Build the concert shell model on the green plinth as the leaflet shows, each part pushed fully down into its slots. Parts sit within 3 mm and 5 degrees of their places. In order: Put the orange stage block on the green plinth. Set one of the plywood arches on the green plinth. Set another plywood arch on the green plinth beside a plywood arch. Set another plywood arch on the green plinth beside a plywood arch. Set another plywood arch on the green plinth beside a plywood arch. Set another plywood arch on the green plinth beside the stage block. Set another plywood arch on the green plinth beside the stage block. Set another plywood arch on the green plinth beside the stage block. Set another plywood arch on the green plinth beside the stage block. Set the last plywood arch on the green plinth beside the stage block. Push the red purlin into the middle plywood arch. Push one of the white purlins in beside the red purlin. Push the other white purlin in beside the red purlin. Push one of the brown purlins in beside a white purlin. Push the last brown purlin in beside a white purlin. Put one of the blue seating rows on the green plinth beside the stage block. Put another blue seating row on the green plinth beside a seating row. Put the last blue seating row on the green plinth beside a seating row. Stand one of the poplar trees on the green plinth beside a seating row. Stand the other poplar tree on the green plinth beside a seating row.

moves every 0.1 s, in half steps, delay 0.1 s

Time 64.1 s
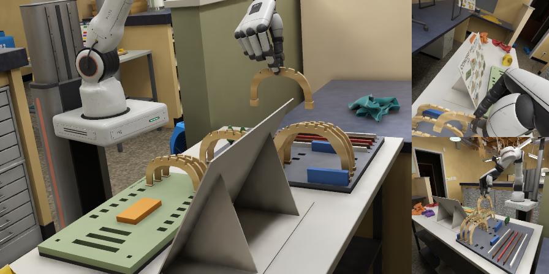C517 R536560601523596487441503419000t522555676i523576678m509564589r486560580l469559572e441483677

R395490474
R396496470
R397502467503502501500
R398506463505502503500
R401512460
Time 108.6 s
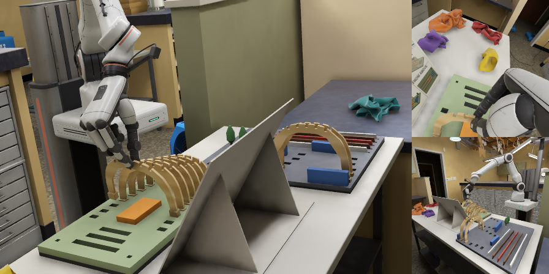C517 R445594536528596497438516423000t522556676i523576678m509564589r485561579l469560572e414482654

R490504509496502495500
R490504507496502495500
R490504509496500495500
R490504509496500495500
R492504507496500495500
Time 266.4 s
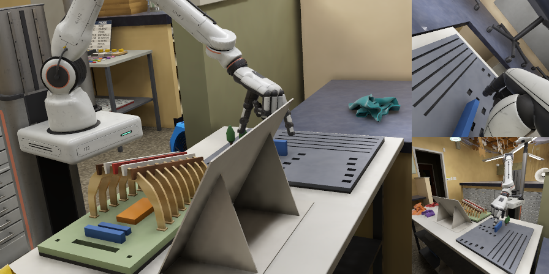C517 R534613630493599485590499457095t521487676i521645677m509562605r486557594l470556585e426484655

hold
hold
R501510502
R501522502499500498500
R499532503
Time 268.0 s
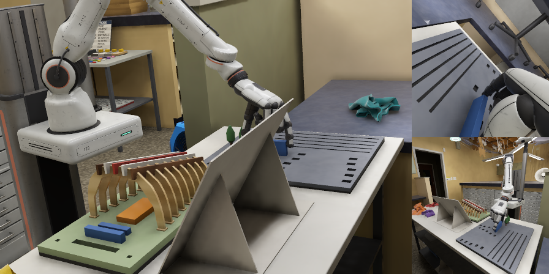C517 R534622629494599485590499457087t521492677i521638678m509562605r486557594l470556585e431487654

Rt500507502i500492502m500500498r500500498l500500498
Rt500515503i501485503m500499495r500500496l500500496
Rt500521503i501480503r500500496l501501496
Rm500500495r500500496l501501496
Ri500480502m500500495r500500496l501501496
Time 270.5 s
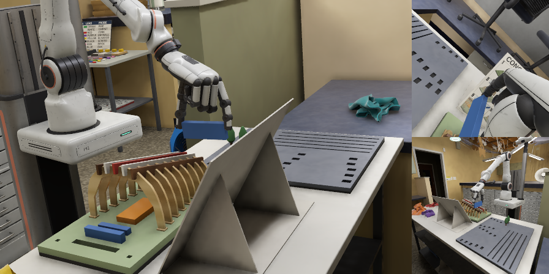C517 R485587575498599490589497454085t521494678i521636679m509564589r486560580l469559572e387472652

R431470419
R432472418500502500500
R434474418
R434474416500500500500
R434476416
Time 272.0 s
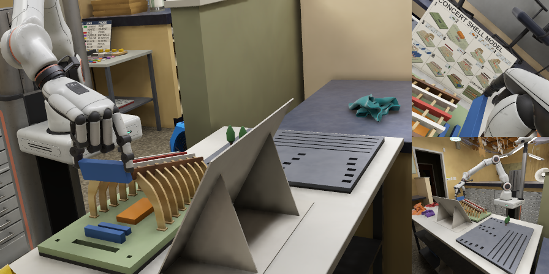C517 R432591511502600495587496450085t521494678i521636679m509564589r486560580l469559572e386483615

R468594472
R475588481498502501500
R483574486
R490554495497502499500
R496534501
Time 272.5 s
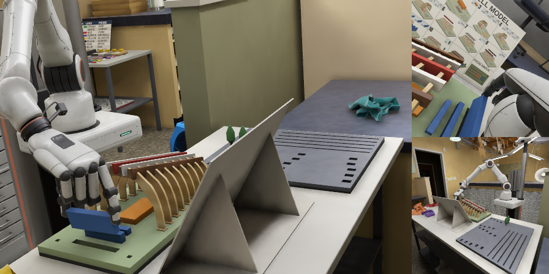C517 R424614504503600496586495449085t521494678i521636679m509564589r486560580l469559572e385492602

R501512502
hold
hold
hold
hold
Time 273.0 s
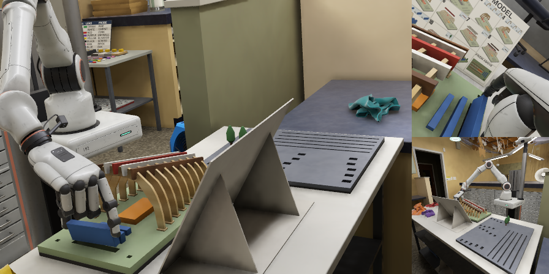C517 R424617504503600495586495449085t521494678i521636679m509564589r486560580l469559572e385492601

hold
R502498506
hold
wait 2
Rt501519502r499501499
R499504503
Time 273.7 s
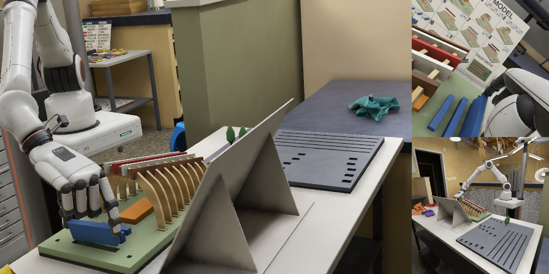C517 R425617504503600495586495449085t521494677i521636679m509564589r486560580l469559572e385492601

R497508503
R497508503
R498504501
R497500503
R495498504501502502500
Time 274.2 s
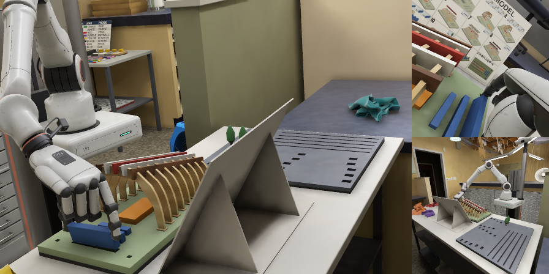C517 R424620504503600495586495449084t522494677i521636679m509564589r485561579l469559572e385493600

R499500503502500506500
R504502499504500507500
R503502497504500505500
R501500496
R499500498496500501500
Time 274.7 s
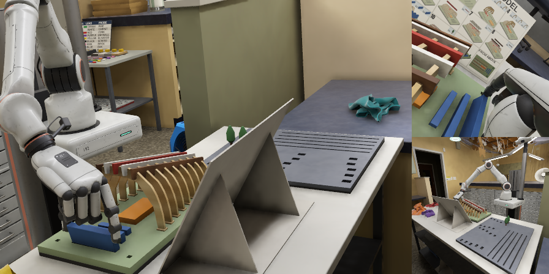C517 R424620504499600498586500449084t522495677i521636679m509564589r485561579l469559572e386494599

R501504504494500502500
R503506510489500506500
R504506511486500509500
R506506511486500509500
R505508509491500505500
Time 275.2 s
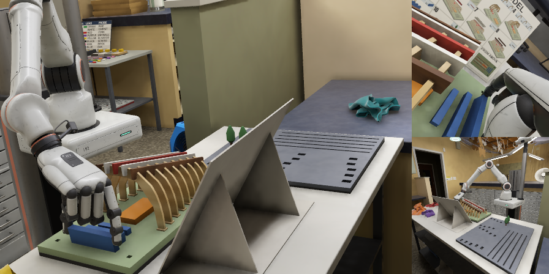C517 R425622504494599488586499449084t522494677i521636679m509564589r485561579l469559572e388491603

R502508506492500502500
R499508504494500502500
hold
R501500504
hold
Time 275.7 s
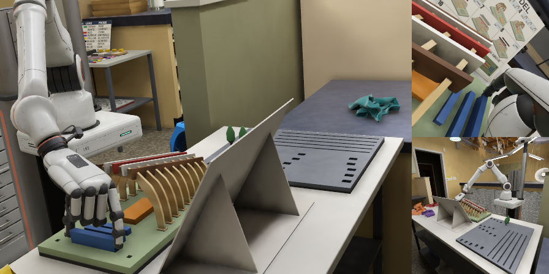C517 R425624505493599485586499449084t522494677i521636679m509564589r485561579l469559572e388491603

hold
R499500503t501516503i501484502
Rt500507501i500493501
Rt500499500i500501500
Ri500501500
Rt500498500i500501500
Ri500501500
Rt500499500
Ri500501501
Ri500500501
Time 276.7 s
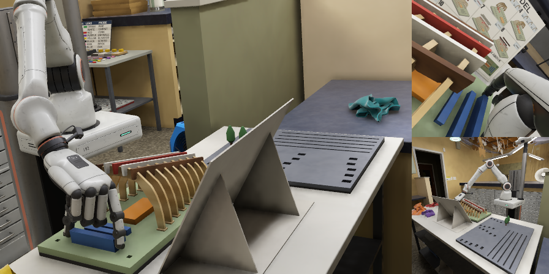C517 R425624505492599485586499449091t521490677i521640678m509564589r485561579l469559572e388491603

Rr501500500l499500500
hold
R501488502i500498500
R499476503i500498500
R499468503i501498500r499500500l501500500
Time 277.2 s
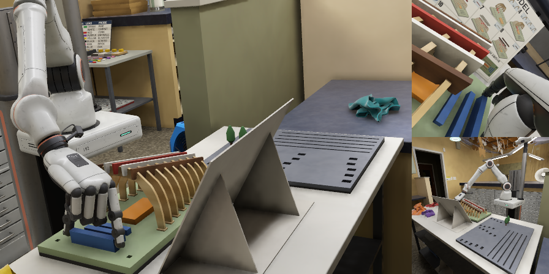C517 R425622505492599485586499449090t521490677i521639679m509564589r486561579l468559572e388490604

R499468503i500502500m500499505r499499502l501500502
R501478502i500504500m500498510r499499505l502497507
Rm500497511r500496507l501498505
Ri500502500m500500509r500498508l501498507
Rt500499500m500500506r500500505l501499506
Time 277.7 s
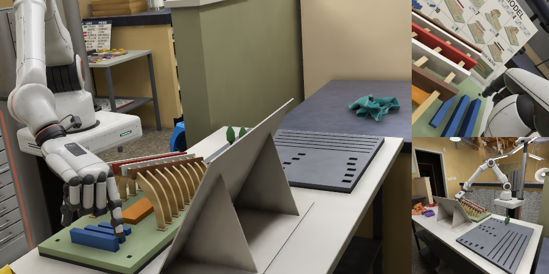C517 R425618505492599485586499449090t521490677i521643678m509561601r486557587l469557579e388488607

Rm500501504r500501505l501499506
R500486500r500500503l501500503
R500468500m500500501r500500503
R499444503m500500501r500499502
R499424503
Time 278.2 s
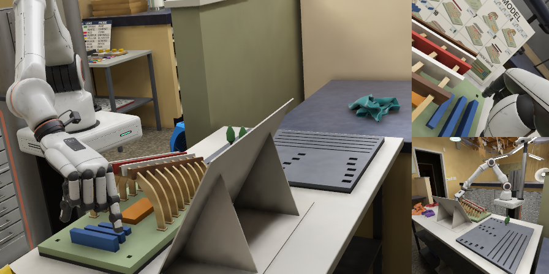C517 R425611505492599485586499449091t521489677i521641678m509562605r486558593l470556584e388486610

R501410502
R501404502
R499404503
R498410501
R500430500
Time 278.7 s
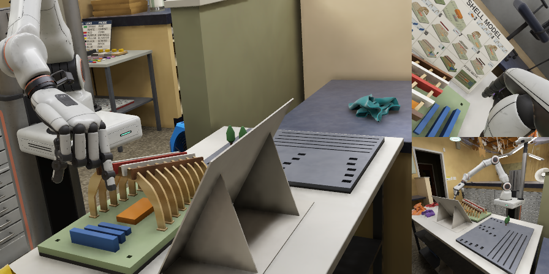C517 R425587505492598484586498449091t521489677i521641678m509562605r486557594l470556584e386480621

R501452502
R501474502
hold
hold
R499498503
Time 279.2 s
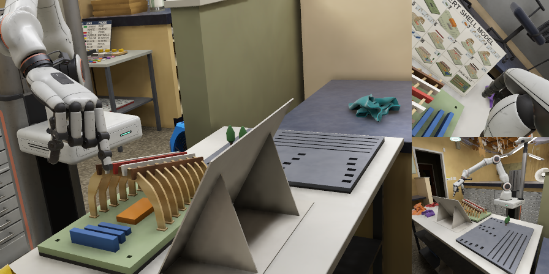C517 R425580505492599485586499449091t521490677i521641678m509562605r486557594l470556584e386479623

hold
Ri501502500m500500504
Rt500498499i505504499m499504525
Rt500496499i509505499m498523553
Rt500495499i509506499m499566563
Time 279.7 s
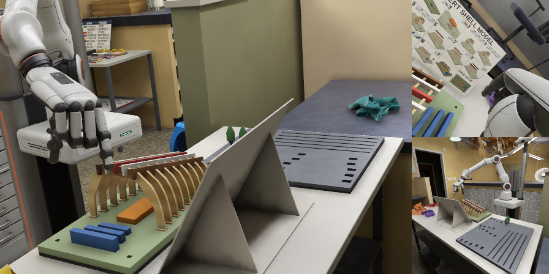C517 R425580505492599485586499449097t521488676i526645678m507567636r486557594l470556584e386479623

Ri507504499m501580542
hold
Ri502500500m502526501
hold
hold
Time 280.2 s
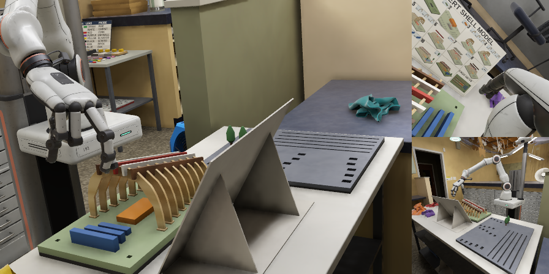C517 R425580505492599485586499449136t521485675i534646678m509648678r486557594l470556584e386479623

Rm500501500
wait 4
R506488513500504500500t500509502i500496501m500496500
R517480526500508500500t500515502i500490501m500490500
R533482551500512500500t500515501i500490500m500489500
R544494572502518499500t500510500m500489500
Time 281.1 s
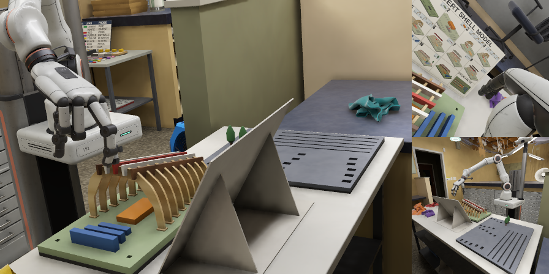C517 R429577511492599486583499444118t521499677i533636679m509640678r486557594l470556584e386477629

R552500586502520499500t500509500i500494499m500488500
R555504588502520499500t500511500i500490500m500488500
R554508586502520499500t500511500i500490500m500488500
R550508581502520499500t500509500i500490500m500488500
R546508574501520497500t500509500i500490500m500488500
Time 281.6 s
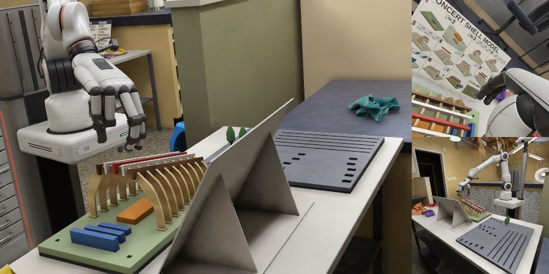C517 R443579534490599488570498428087t521514677i533623678m509621678r486557594l470556584e386472648

R542508568503518497500t500508500i500490500m500488500
R539510565504516499500t500508500i500489500m500488500
R539510563504516499500t500509500i500488500m500488500
R541510565503516497500t500509500i500487500m500487500
R542510567501516497500t500510500i500487500m500494500
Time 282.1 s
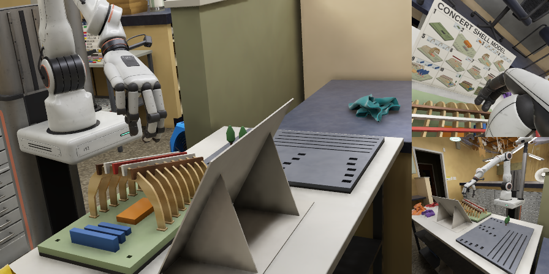C517 R455582552491599491557498418054t521528677i533604679m509601678r486557594l470556584e383472656

R542512568502518499500t500510500i500493500m500495500
R547514575503520497500t500502499i500497499m500497499
R550514581501520497500t500501500i500499500m500498500
R554516586501522497500t500502499i500498499m500499499
R554516586503522497500t501510498i500495499m500497499r500500497l500500498
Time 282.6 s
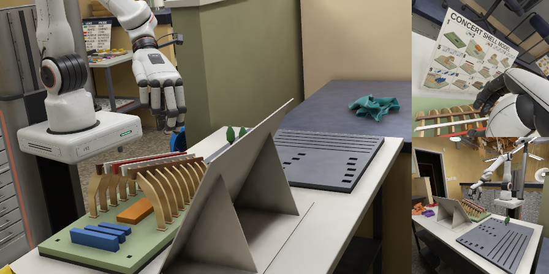C517 R469586574492599493540497408040t521535677i533596678m509596678r486557594l470556584e382472657

R554518586504522499500t500501500i500499500m500499500r500500501l500499500
R554518586504522499500t500504500i500498500m500498500r500500499l500500499
R555520588503522497500t499497501i500502501m500502501r500500502l501500501
R554518586505522496500i500502500
R555520588505522496500r500500501
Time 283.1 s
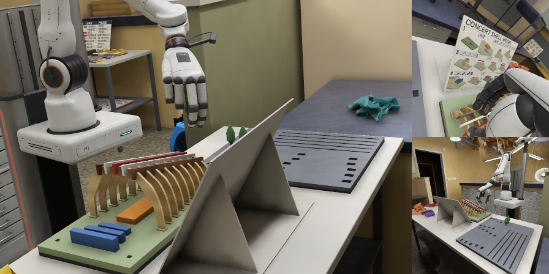C517 R485590598494600495520496402035t521538676i533595678m509595678r486557594l470556584e393473655

R555520588504522499500t500499500
R555522588504522499500
R554522586505522496500
R555522588505524496500
R554522586503522497500
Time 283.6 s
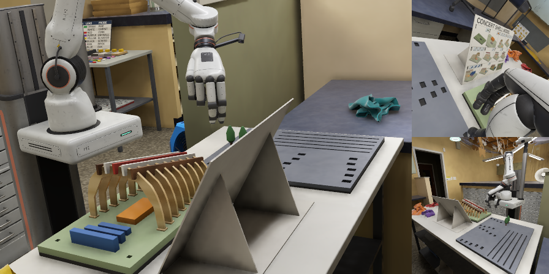C517 R501596622497600496497496400037t521537676i533596678m509596678r486557594l470556584e412477658

R554526586503522497500
R551528582504522499500
R549530581504522499500
R539530565503518497500
R526528542503512497500
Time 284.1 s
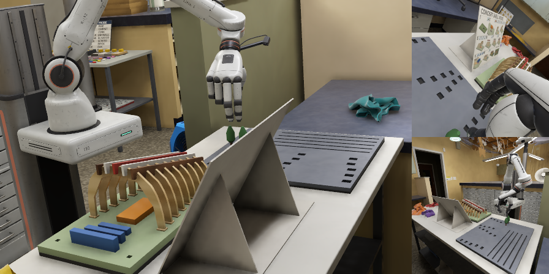C517 R515603644498600496477496403037t521537676i533596678m509596678r486557594l470556584e431487666

R513520521
R504510507504502499500
hold
hold
hold
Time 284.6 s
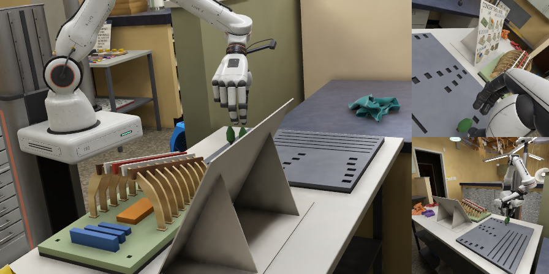C517 R517606647499600497474497403037t521537676i533596678m509596678r486557594l470556584e434490667

hold
hold
R495498497
hold
hold
hold
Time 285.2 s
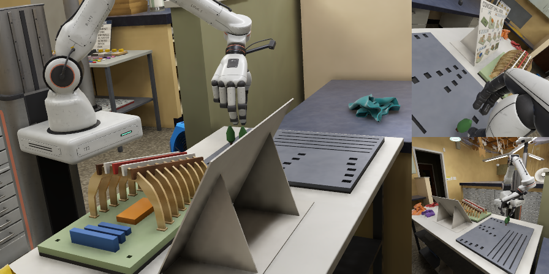C517 R517606646499600498474497403037t521537676i533596678m509596678r486557594l470556584e434489667

R499512498504500499500
R501526497505500496500
R501536497
R499538498
R497538499
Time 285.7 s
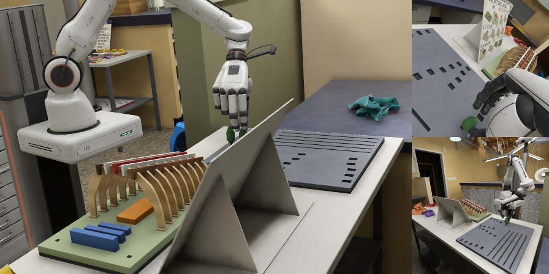C517 R518614646500600500475500403037t521537676i533596678m509596678r486557594l470556584e436492667

R497536499
R496528499
R496520501
R498510501
hold
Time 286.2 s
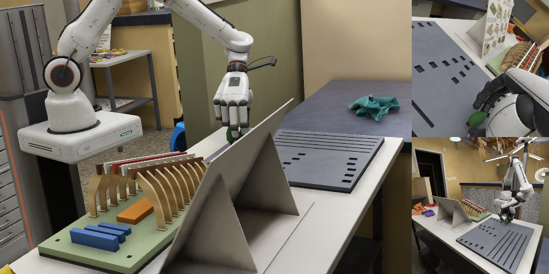C517 R518621646500600500475500403037t521537676i533596678m509596678r486557594l470556584e440494667

hold
hold
Rt500502500i500498500m500497500
Rt500505500i500496500m500495500
Rm500495500
Rt500504500i500496500m500495500
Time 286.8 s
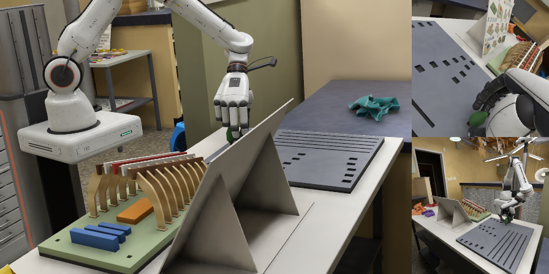C517 R518621646500600500475500403029t521541676i533592678m509591678r486557594l470556584e439494667

Rt500503500i500496500m500495500
Rt500503500i500496500m500495500
Rt500504500i500496500m500494500
Rt500499500i500496500m500500499
Ri500496500
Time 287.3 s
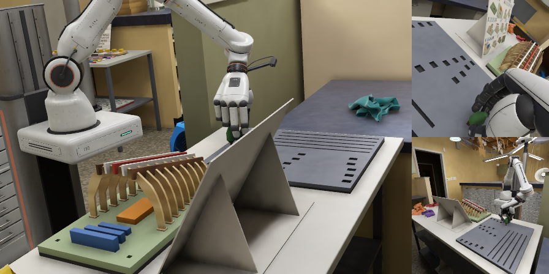C517 R518621646500600500474500403022t521543677i534586678m509586679r486557594l470556584e439494667

Ri500495500m500501499
Rt500506499i500500499m500496500r500500499
Rt501512498i499499499m500494499r500500496l500500497
Rl501500496
Ri499496499m499494498r500500496l501501496
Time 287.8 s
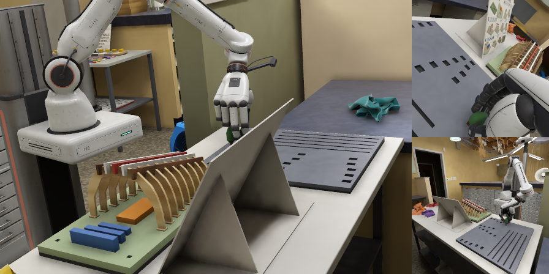C517 R518621646500600500475500403020t522545677i533586678m509586678r486557591l470556582e439494667

R497496499t501510497i499495498m499494497r500500496l501501496
R497484499r500500496
R496472495r500501496l500501497
R494464473i500496499r500501496l500501497
R490460442501500502500
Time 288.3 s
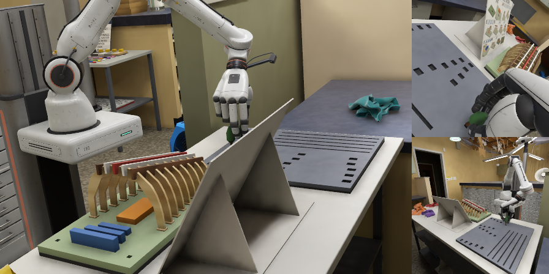C517 R517616644501600500475500403020t522544676i533585677m508586678r486557585l470558576e437492666

R484464417r500501496l500501497
R480470402499500503500t500512497i499495499m500493498l500501497
R476474396497500503500t500513496i499494498m500493497r499501497
R476474396497502503500t501514496m500492497r499502498l500501499
R474478397497502503500i499494498
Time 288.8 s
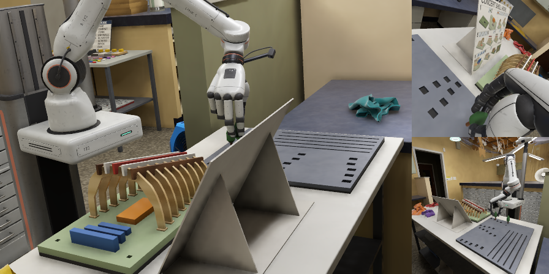C517 R512608617498600500474499403019t521545676i534585677m509586678r486559580l469559572e431487656

R471480396497500503500r500502499
R470480396497500503500r500502499
R466480399497500503500
R464480398497500503500
R464480398497500503500
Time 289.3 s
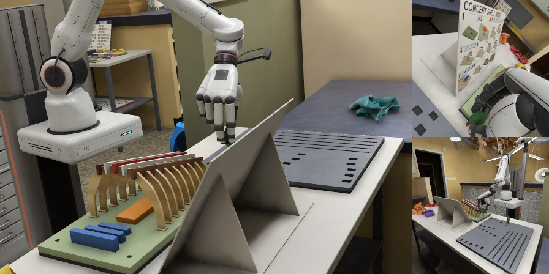C517 R503603589494600499474498403019t522545676i534585677m509586678r486561579l469560572e425485646

R462482399497500503500
R460484399495500504500
R458484400
R456484401497500503500
R455484403497500503500
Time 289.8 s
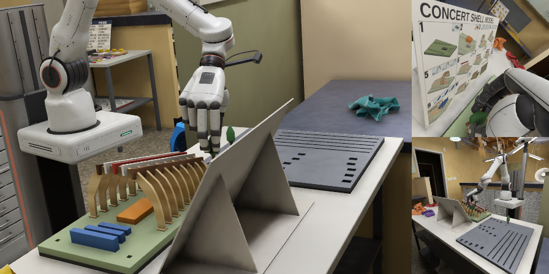C517 R492599561491600498475496403019t522545676i534585677m509586678r486561579l469560572e421484637

R452484402495500504500
R449488403
R449490403497502503500
R447492404497502503500
R445494404495500504500
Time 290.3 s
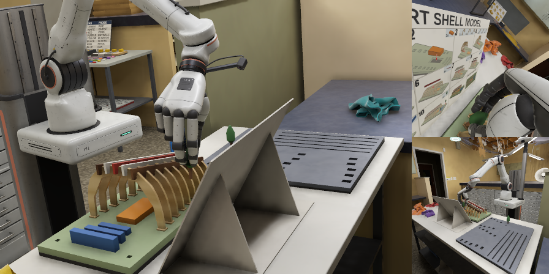C517 R478596534488599497474494404019t522545676i534585677m509586678r486561579l469560572e418486627

R443498407
R444500409496500501500
R440506410497500503500
R439514412495500504500
R440524414495500504500m500491496
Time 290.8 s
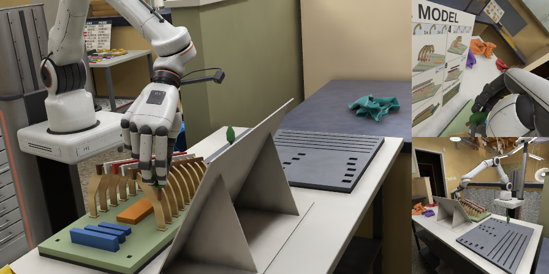C517 R461597508484599496475492404019t522545676i534585677m509586678r486561579l469560572e415490616

R441534420
R449552432497500503500
R458564446495500504500
R475560468
R490546488
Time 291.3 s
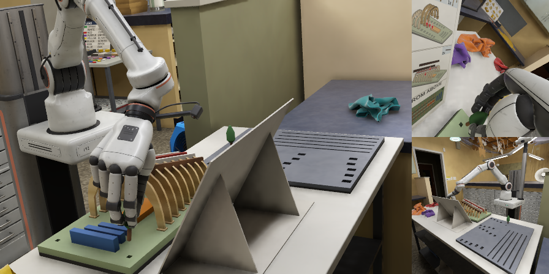C517 R448611491482598495475491404019t522545676i534585677m509585678r486561579l469560572e415499604

R500524500
R501508502t500512497i499495499m499492497
R501498502498500501500t500509498i499497499m499493497
hold
R501500502
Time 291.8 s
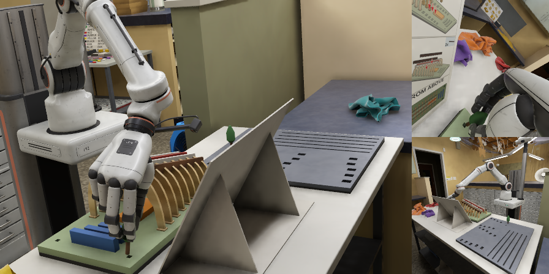C517 R448614491481598494475489404020t522544676i533585677m509585678r486561579l469560572e416500603

R500504500
R500506500502500499500
R500506500
R500504500
R503502501
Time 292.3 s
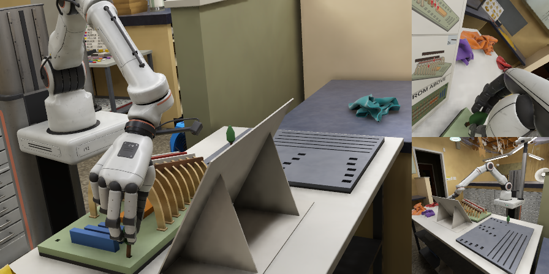C517 R448616491482598495475490404020t522544677i533585677m509585678r486561579l469560572e417501602

R503500503
R501502504
R499502503501500497500
R494502500503500491500
R487502498503500484500
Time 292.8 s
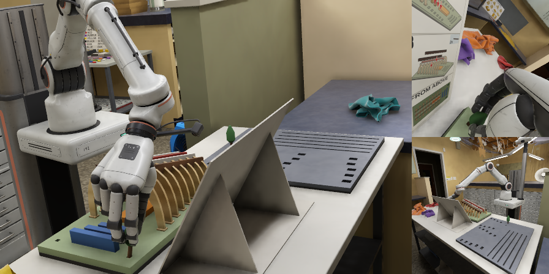C517 R448617491484599496475492404020t522544677i533585677m509585677r486561579l469560572e416501602

R485502498505500482500
R487504498505498484500t500512497i499496499m500493497
R489506497504498486500t500513497i499495499m500492497
R494508500501500489500t500512497i499496499m500493497
R496506501t500510497i500497499
